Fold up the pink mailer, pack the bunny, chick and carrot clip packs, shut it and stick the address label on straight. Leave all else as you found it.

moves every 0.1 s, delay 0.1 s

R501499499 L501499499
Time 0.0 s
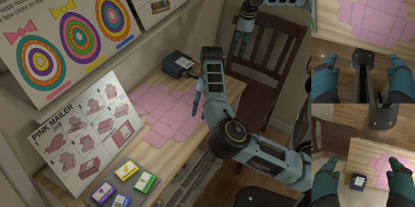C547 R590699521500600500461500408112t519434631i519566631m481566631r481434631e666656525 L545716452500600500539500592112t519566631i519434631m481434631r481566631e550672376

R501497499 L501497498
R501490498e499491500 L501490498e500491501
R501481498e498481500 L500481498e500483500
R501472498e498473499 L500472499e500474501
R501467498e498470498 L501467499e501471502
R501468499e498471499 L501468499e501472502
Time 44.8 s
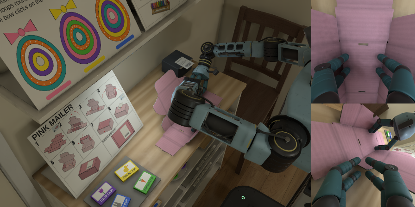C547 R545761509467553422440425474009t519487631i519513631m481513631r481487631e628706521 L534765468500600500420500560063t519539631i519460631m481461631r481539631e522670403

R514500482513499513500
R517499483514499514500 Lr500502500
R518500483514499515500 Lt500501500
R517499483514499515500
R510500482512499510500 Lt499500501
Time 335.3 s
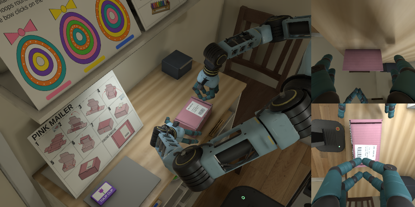C547 R550730478492600505416490553004t519488629i519508628m481509629r481490629e621675513 L525756449540564565415499553112t519575626i519426626m481425627r481574626e526676356

R517457510503500505500i500506502 L482472470496501502500
R515463509503500504500 L484469472497501501500
R510476506 L485467474497500501500
R505488503 L485465475
L485465475498500501500
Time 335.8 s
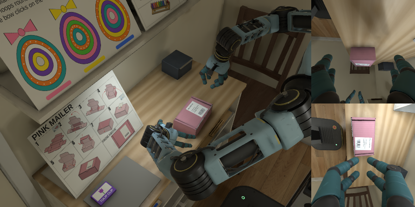C547 R556715481485598509417483553017t519483631i519517631m481516631r481483631e626669519 L517744436538569561415500553112t519575626i519426626m481425627r481574626e523666345

L487470477
L492480485
hold
L501497499500501500500
hold
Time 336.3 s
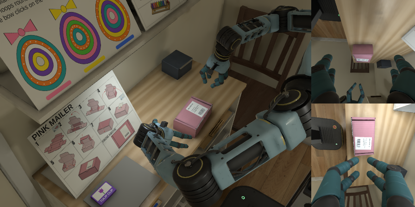C547 R556715481486599509417483553017t519483631i519517631m481516631r481483631e626669520 L513734429538570561415500553112t519575626i519426626m481425627r481574626e524658337

hold
hold
hold
hold
R502500500 L502500500
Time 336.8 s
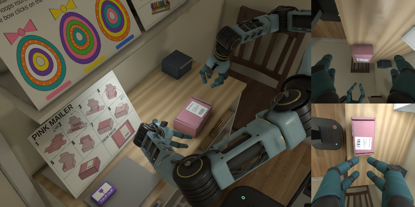C547 R556715481486599509417483553017t519483631i519517631m481516631r481483631e626669520 L513734429538570560415500553112t519575626i519426626m481425627r481574626e524658337

hold
hold
hold
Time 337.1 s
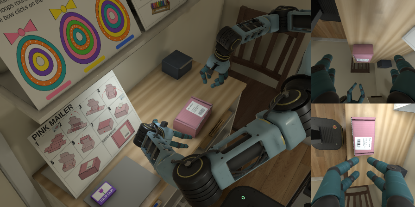C547 R556715481486599509417483553017t519483631i519517631m481516631r481483631e626669520 L513734429538570560415500553112t519575626i519426626m481425627r481574626e524658337

R502499500
done
